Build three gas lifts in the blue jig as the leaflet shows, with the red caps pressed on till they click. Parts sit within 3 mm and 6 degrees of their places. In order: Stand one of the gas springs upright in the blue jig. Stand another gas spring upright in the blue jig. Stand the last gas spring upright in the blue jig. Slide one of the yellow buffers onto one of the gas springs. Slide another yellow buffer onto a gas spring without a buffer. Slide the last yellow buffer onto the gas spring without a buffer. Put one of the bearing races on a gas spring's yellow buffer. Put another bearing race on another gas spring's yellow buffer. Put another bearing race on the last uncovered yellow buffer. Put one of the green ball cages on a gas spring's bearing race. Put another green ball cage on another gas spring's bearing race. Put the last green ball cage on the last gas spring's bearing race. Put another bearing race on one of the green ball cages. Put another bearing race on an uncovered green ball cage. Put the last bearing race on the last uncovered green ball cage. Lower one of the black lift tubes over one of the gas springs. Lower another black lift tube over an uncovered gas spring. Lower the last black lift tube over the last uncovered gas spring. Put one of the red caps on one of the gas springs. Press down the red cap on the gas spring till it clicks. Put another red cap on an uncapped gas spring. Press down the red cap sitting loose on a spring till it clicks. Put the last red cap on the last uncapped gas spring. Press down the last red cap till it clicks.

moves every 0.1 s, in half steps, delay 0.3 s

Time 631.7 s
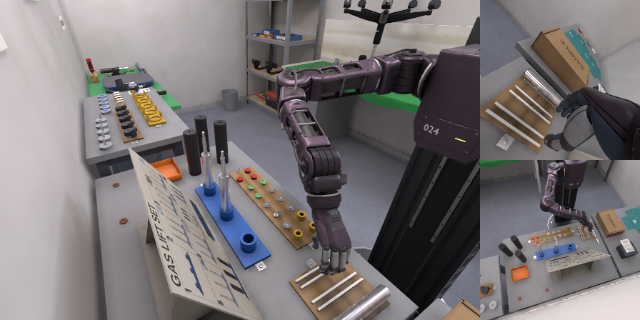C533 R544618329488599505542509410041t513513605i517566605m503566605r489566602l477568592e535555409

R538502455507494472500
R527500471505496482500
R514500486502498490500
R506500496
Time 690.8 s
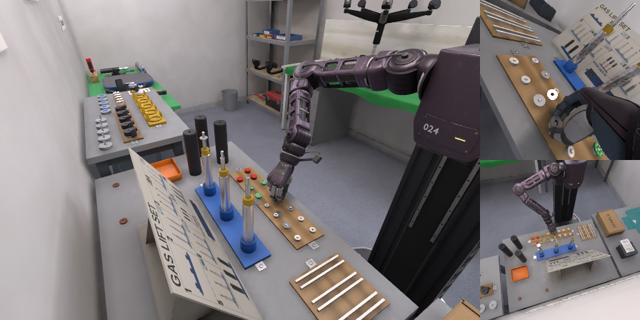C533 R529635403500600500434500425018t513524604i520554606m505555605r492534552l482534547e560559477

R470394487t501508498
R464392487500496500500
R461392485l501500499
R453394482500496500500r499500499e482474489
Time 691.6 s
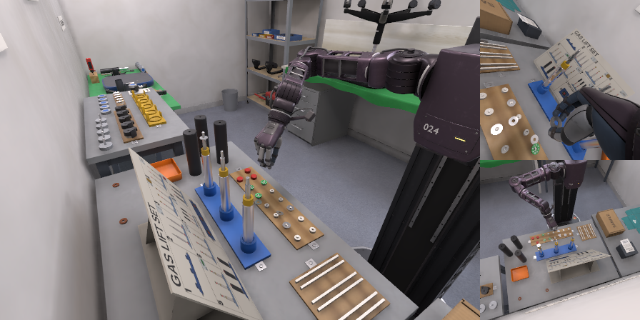C533 R515595398500600500437500423017t512525605i520554606m505555605r491535550l482534545e558548477

R415434461t502508498i499495499m500497499r500501499
R415446459500496500500
R419458461e456482432
R435474470t501508498
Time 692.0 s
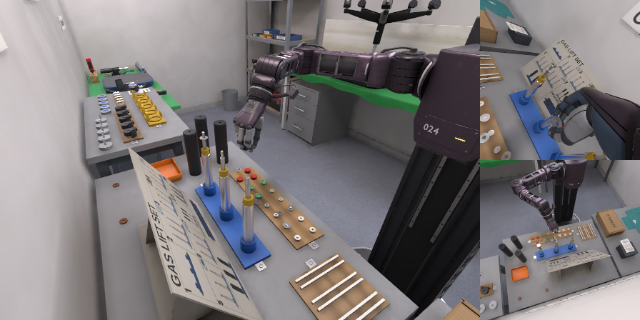C533 R501581392501600500438500421017t512525605i520554605m505555605r491535549l482535544e549545467

R457486480502500502500
R478494489
hold
R502498500500500502500
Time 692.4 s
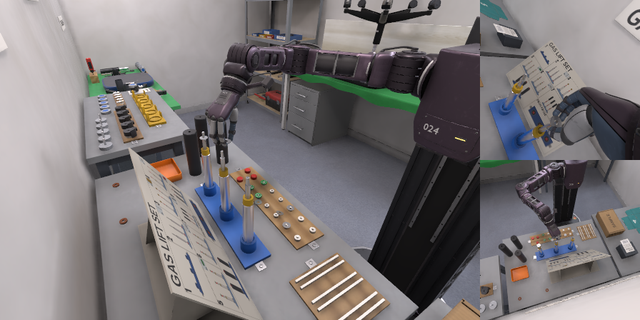C533 R486575386501600500440501420017t513525605i520554606m505555605r491536549l482535544e542542455

hold
hold
hold
hold
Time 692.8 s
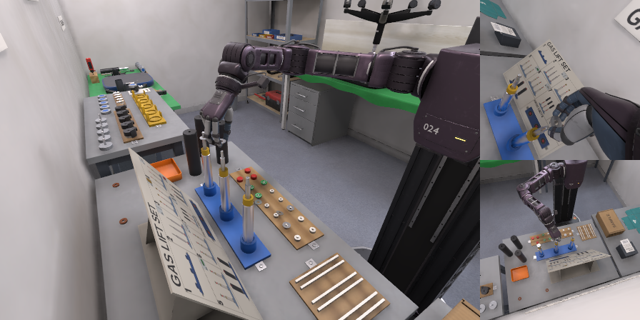C533 R486575385500600500440500420017t513525605i520554606m505555605r491536549l482535544e541542454

R504500500
hold
hold
Rt499508498m500497498
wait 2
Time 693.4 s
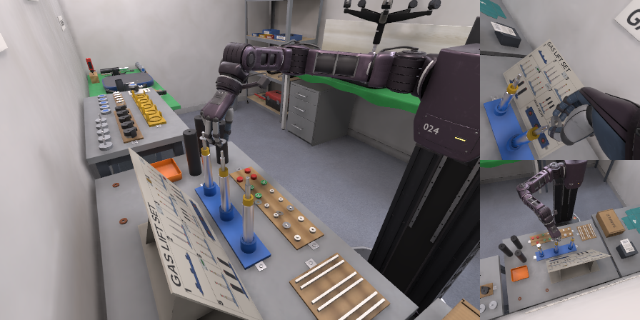C533 R486575386500600500440500420017t513525605i520554606m505555605r491536549l482535544e541542455

R502516498498500502500
R502534500496500502500
R502536500496500500500
R502526500
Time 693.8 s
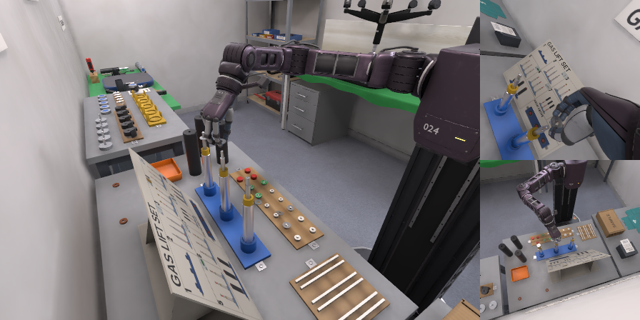C533 R486577386500600499440499420017t512525604i520554606m505555604r491536549l482535544e541543455

R502518498t502508498i499494498
R504520498
R504520498
R502520498t501506499i499496499m500498500
